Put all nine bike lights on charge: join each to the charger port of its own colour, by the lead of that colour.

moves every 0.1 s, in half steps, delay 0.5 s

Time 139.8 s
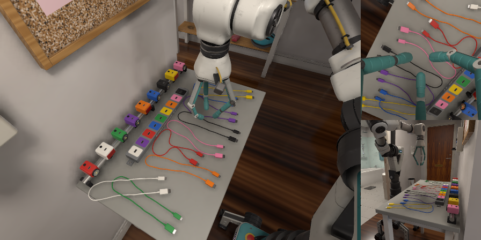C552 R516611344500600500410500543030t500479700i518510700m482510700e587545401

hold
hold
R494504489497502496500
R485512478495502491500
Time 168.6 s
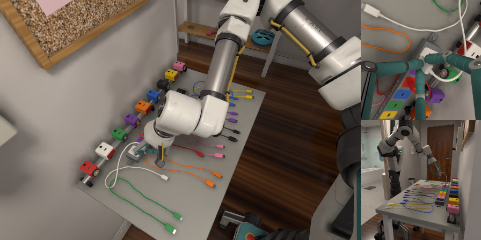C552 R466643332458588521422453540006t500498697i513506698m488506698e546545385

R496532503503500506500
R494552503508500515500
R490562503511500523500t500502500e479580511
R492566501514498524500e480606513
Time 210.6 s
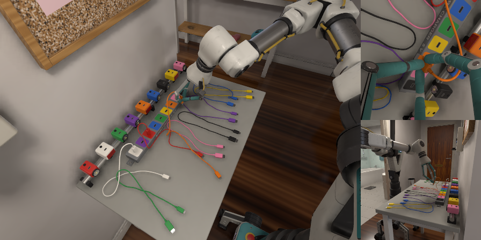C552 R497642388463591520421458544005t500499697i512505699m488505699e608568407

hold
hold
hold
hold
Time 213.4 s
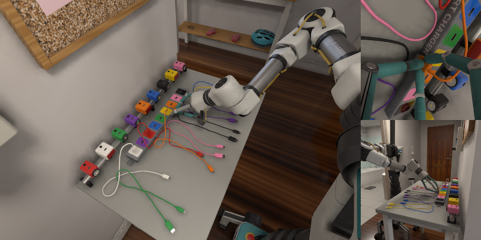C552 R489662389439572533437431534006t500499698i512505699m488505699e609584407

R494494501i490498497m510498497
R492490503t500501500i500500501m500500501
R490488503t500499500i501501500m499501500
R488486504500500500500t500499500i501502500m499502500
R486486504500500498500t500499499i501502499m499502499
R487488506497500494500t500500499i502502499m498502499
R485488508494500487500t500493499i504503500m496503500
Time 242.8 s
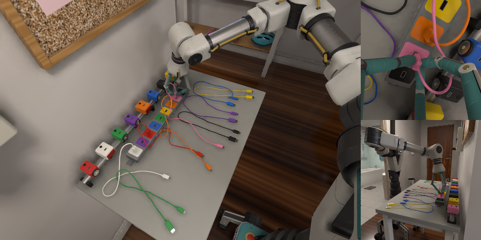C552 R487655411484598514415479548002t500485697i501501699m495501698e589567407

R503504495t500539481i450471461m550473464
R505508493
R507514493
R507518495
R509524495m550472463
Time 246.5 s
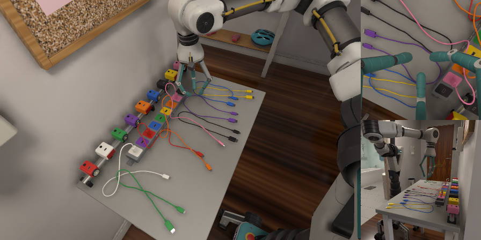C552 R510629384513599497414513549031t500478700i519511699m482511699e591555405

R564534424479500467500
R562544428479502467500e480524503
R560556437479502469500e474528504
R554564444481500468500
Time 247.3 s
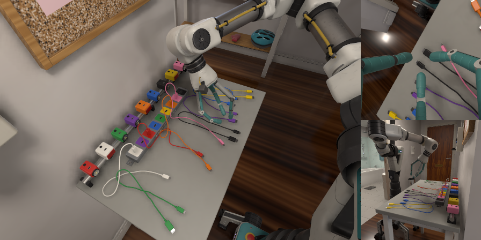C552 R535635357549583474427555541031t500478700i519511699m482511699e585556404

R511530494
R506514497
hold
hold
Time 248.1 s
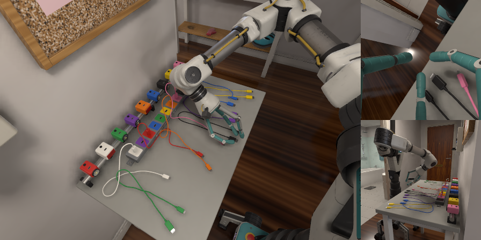C552 R545652349564568465440573532031t500478700i519511699m482511699e577567405

R500530530
R500538530e500514502
R502544526502498500500
R500544516
R501540508
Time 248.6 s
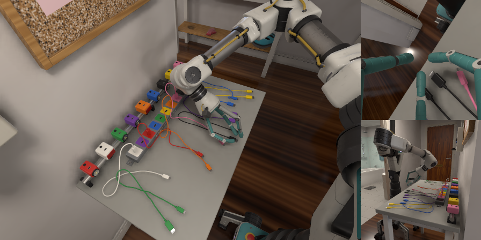C552 R545653350564568465440573532024t500481699i516509699m485509699e578567405

R500530502
R500520500
R500510498
Ri501504501
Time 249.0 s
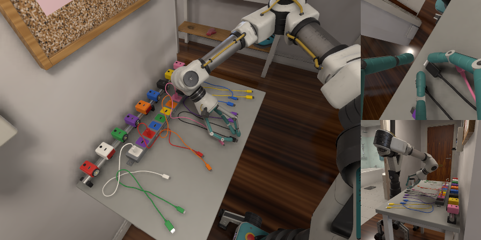C552 R545660356565568465440573532026t500481700i517509699m483510699e578570405

Ri502507502
Rt500503500i499505502m502499500
Rt500505500i497503501m504498500
Rt500505500i496502501m504498500
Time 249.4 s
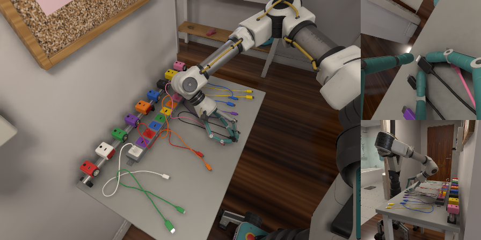C552 R545665357565568466440573532024t500481700i516505699m483510699e576572405

R504502497t500505500i495502501m504498500
Rt500505500m500500499
Rt500505500i494501500m500501500
Rt500505500i493501500m500501500
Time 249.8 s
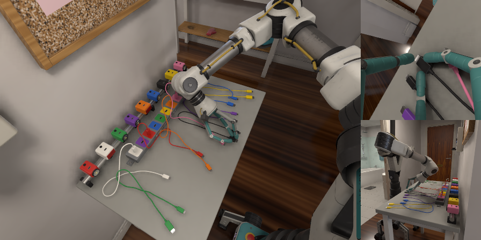C552 R545665357564569465439573532018t500484700i513503699m485509699e576573405

Rt500505500
Rt500505500i493501500
Rt500502499i494501498m504500499
Rt500505497i489498496m509497497
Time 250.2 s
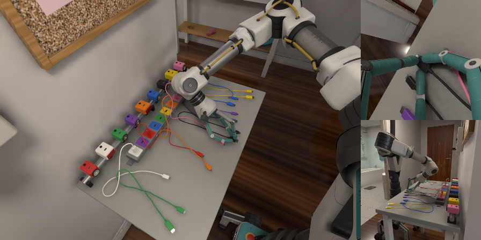C552 R545666357564568465440573532013t500490700i511502700m485508699e576573405

Rt500509496i483495493m515493495
Rt500507497i485496495m513494496
R501500496t500502499i490499497m508498498
Rt500506497i484496494m513495495
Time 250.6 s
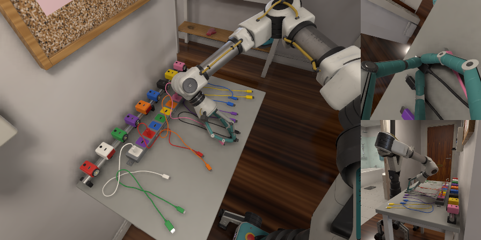C552 R545666357564568466440573532008t500495700i509501701m484507700e576573405

Rt500509496i481495492m516493494
Ri481495493
Rt500508497m515495495
Rm515496495
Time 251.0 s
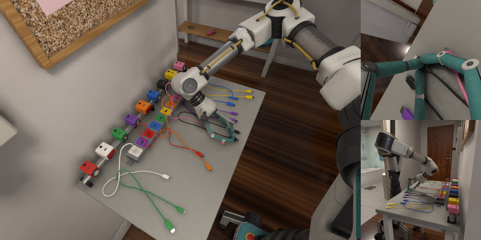C552 R545666357564568466440573532005t500498698i509500699m486506699e576573405

hold
hold
R504502497
hold
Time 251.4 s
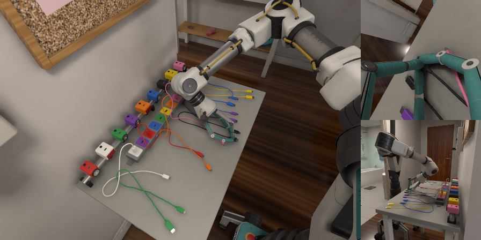C552 R545666357565568466440573532003t500499697i509499699m486504698e576573405

hold
R503504495m515497495
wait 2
R503502495
hold
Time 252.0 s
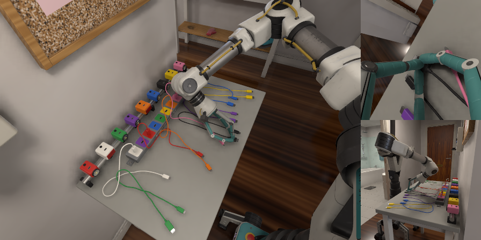C552 R545666357565568466440573532003t500499697i509499699m486504698e576573405

Ri481497493
hold
Rt500504499i490499497m508498498
Rt500499500i500500501m500499500
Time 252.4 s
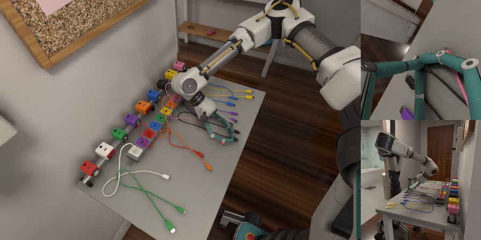C552 R545666357565568466440573532004t500499697i509498699m486504698e576573405

Ri501501500m499501500
Rt500499500i502501500m499501500
Rt500499500i501502500m499501500
Rt500498500i502503500m498502500
Rt500486501i508510500m492507500
Rt500481502i511514501m489510501
Rt500487501i512516501m489512501
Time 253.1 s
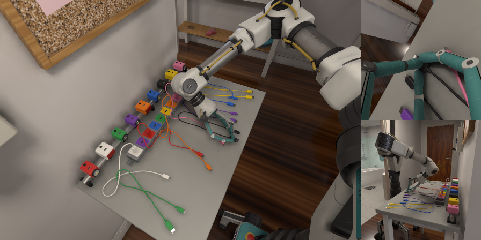C552 R545666357565568466440573532007t500497697i511497699m485505699e576573405

Rt500496500i510516502m490512502
R500502498t500501500i509517502m491512502
R500502498i509517503m491513503
R500502498i508518503m491513503
R500502498i507519503m492514503
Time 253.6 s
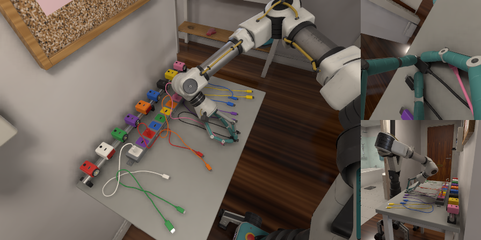C552 R545666357564568466440573532026t500479699i515501697m479508698e576573405

R498496498i506519503m491514503
R497486496t500499500i506519503m491514503
R499474490i505518503m492513503
R499458482
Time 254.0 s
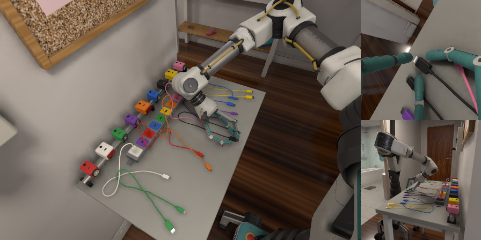C552 R545665357564568465440573532031t500479699i519505697m476510697e576573405

R498446472i501506501m497505502
R497442464i497493499m504494499e497470496
R499450464i495487498m509489498
R498462470i496488498m509490498
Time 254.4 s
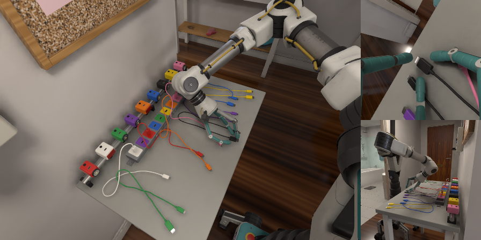C552 R545664356564569466439573532039t500479699i521514700m473516699e577572405

R499476480i497493499m507493499
Rm505496500
R501494494m504498500
Rm502499500
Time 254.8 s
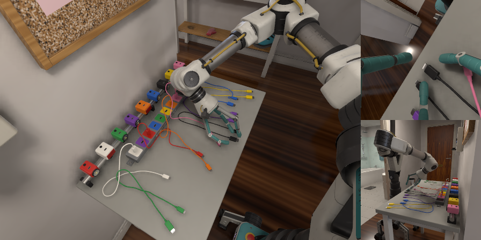C552 R545657353564568466440573532049t500478699i523524701m469523701e577569405

hold
hold
R503504506500498500500i499499500m502499500
R504512514t500505499i493496498m507496498
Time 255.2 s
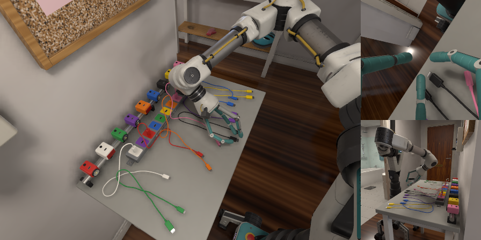C552 R544652349564568466440573532032t500478699i519511699m479512700e576566405

R505522523500496500500t500501500i499499500m502499500
R506530529500494500500t500502499i497498499m503498499
R506538529500494500500t500500501i502501501m498501501
R505544523500494500500t500500501i502501501
R504544516500494500500
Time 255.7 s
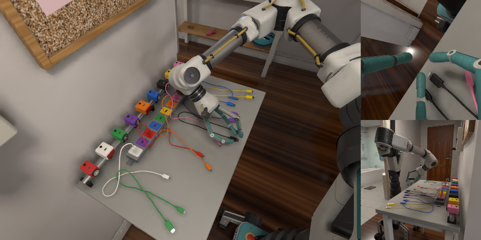C552 R544652350565568466440573532029t500478699i518510699m482510699e576566405

R503540506500494502500
R502532500502494502500
R502520498
R502510498
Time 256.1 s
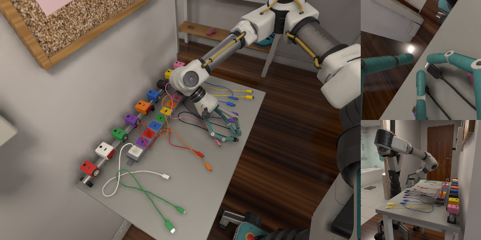C552 R545658355566568468439574530023t500481699i515509699m485509699e576569405

R500502498500498500500
Rm499501500
Rt500503500i497500500m502500500
R502500498t500505500i496499500m504499500
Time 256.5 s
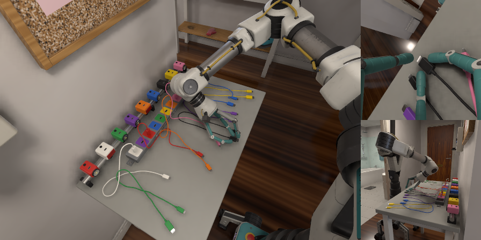C552 R546665357567568470438573528025t500481700i517510700m484509699e575572405

Rt500505500i496499500
R502500498t500505500i496498500m504499500
Rt500505500i500501500m500501500
Rt500505500
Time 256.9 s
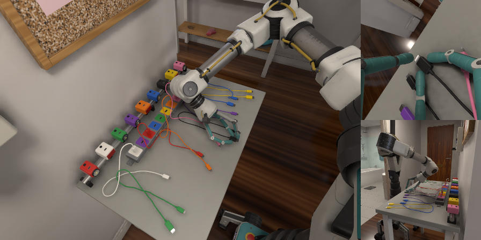C552 R546665357567568471438573527024t500481700i517508699m484508699e574573405

Rt500505500m499502500
Rt500505500
Rt500505500
Rt500502499i496499499m504499499
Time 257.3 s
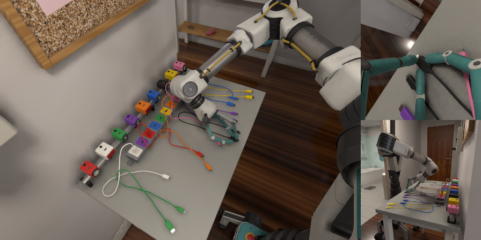C552 R546666357567568471438573527015t500488700i514506700m486507699e574573405

Rt500505497i490496497m510496497
Rt500509495i485493494m515493494
Ri484493494m515493494
Rt500506498
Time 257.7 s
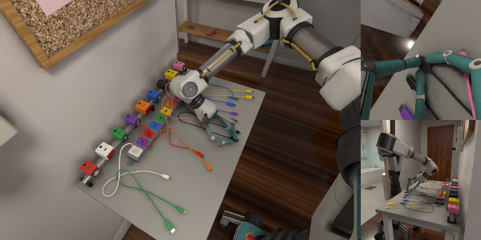C552 R546666357567568471438573527012t500495700i514507699m486507699e574573405

Rm515494495
hold
Rt500505498
Ri484494494m516494494
Rm516495494
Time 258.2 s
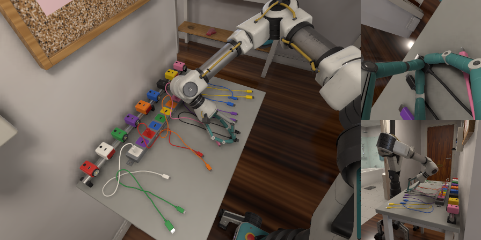C552 R546666357567568471438573527006t500499697i513505698m488505698e574573405

Rt500504498i484495494
hold
Rt500504499
hold
Ri483495494
hold
Rm517495494
R501492496
R501482496m517496494
R502470498503500504500i483496494
R500456500503502508500e527474504
R500440500506502511500t500503499e537464505
R499424504509502517500
R499414506512502525500i482496494
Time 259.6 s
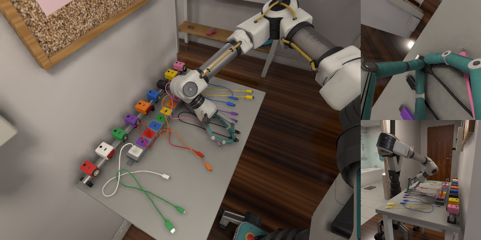C552 R546665357567568471438573527005t500500697i512505698m488505698e574573405

R496406513515502532500
R495404521517502536500
R488404530518502538500i483496494
R485408539518502538500
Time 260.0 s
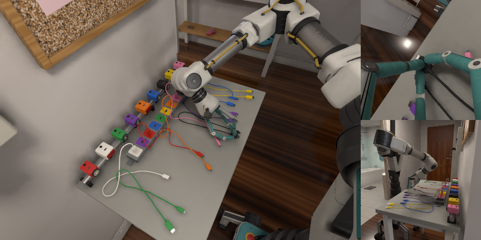C552 R546658357564572472434570529005t500500697i512505699m488506698e578569405

R479416548520502538500i482496494m518496494
R474426556520502538500t500502499e572492494
R467442563520502538500
R464456570520502538500
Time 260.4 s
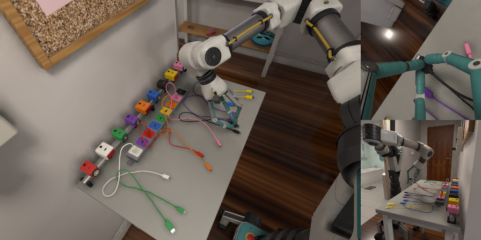C552 R544644361548585478423553536005t500500697i512506699m488506698e591562406

R460474575520502538500
R457488577520504540500t500502500
R456504575520504540500
R456516573522502539500
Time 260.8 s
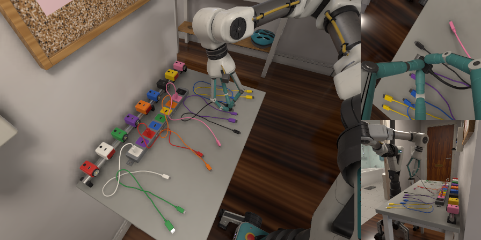C552 R537629372524596488413527542006t500500697i512506699m488506699e608560406

R456526571522502537500
R454534569522502539500
R455542565522504539500m518496493
R454550561522502539500
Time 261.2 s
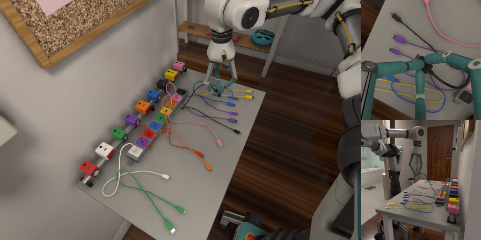C552 R529627384504600497411505545006t500499697i512506699m488506699e614562405

R457552555522502537500t500501499
R460550546519502534500
R467544537516502530500
R474536528514502524500t500501500
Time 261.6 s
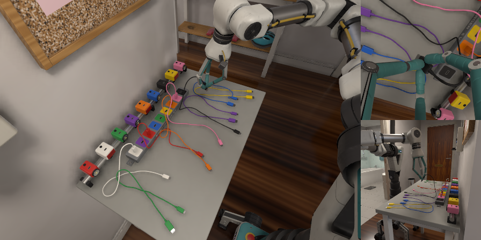C552 R520632397482598509413480545006t500499698i512506699m488506699e622569404

R483526519511500517500
R489512510
R496504501503500506500
hold
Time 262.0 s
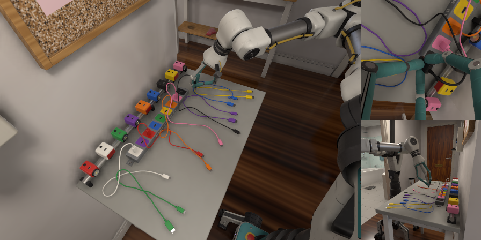C552 R511640408462590520420457543006t500499697i513506699m488506698e629576403

hold
hold
R500496498
R499496496
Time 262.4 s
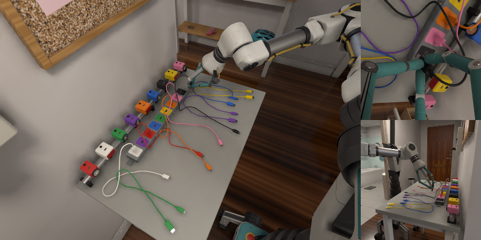C552 R507645411454585525425448540006t500499697i513506699m488506698e631578402

R493494483
R485496466i481497493
R475508453503500506500
R468526450508500511500
R472550462511500519500
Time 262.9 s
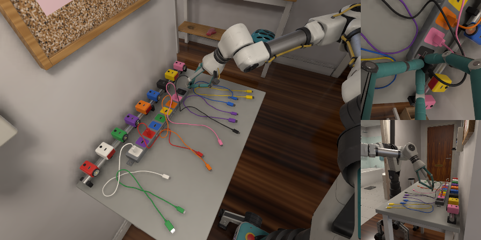C552 R507645411453585525426447541006t500499697i513506699m488506698e632578402

R474562475514500524500
R482568488514500524500
R487564494511500521500m518497493
R490552497
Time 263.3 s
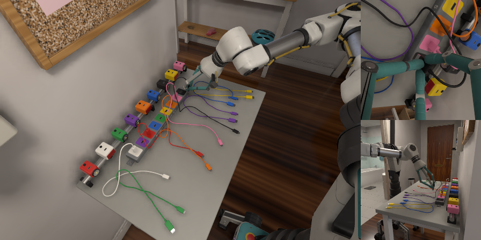C552 R504645406452584526426446540006t500499697i512506699m488506698e629578403

R492538499503498508500
R490522501
R492510503
hold
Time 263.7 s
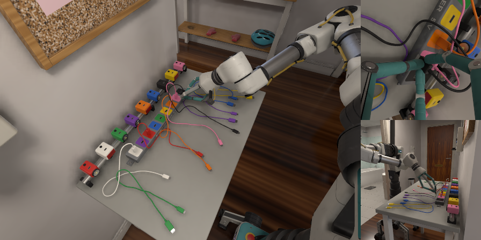C552 R499655403442575532434434536006t500499697i512506699m488506698e627581404

hold
hold
R496494501t500501500i486497495m514498496
R492492503i495499499m505499499
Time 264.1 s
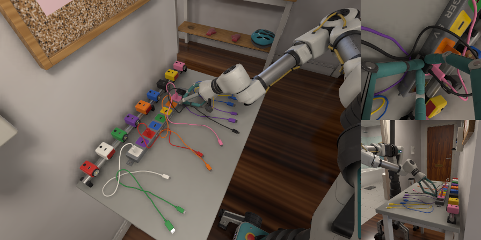C552 R497662404439572533437430534006t500499697i512506699m488506698e625583404

R490490503t500499500i500501500m499500500
R488488504t500499500i501501500m499501500
R489488506500500498500t500499500i501503500m499503500
R487488506497500494500t500500499i502502500m499503500
R483488509494500487500t500500499i503503500m498502500
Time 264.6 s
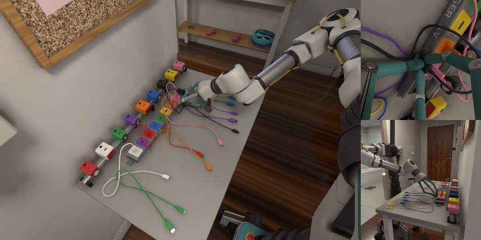C552 R497662404439572533437430534006t500499698i512506699m488506698e624583404

R481488509489500479500i502502500
R479488509486500474500t500504499i499500500m500500499e447470512
R479490509486500472500t500499501i498500501m501500501
R481490509491500479500t500499500i496499500m502500501
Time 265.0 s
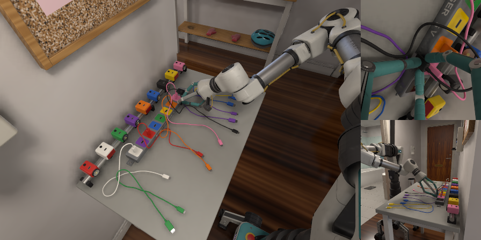C552 R496661404439572533437431535012t500493699i515506699m486506699e624583404

Rt500501500i496499500m502499501
R492496501t500503499i496498500m504498500
Rt500503499i496498500m504498500
R496496499500500502500i496498500m504498500
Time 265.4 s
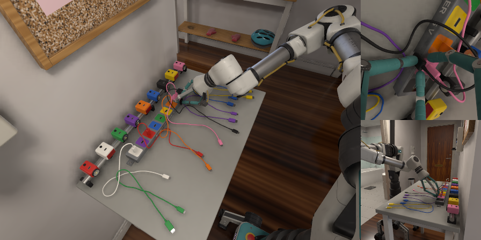C552 R495660405447580528430440539020t500488699i517508699m484508698e619580406

Rt500503499i496498500m504498500
Rt500503499i496498500m504498500
R498498498t500503499i496498500m504498500
Rt500503499i496497500m504498500
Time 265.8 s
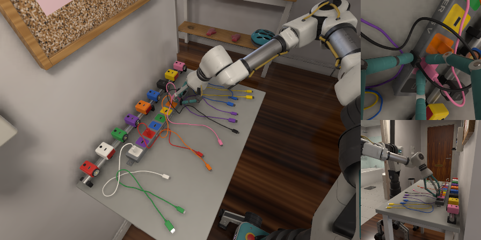C552 R494660406455586525424449541020t500480701i512507699m487507699e613577407

Rt500502499i496497500m504498500
Rt500505498i496498498m504498498
Rt500510497i492496496m508496496
Rm508496496
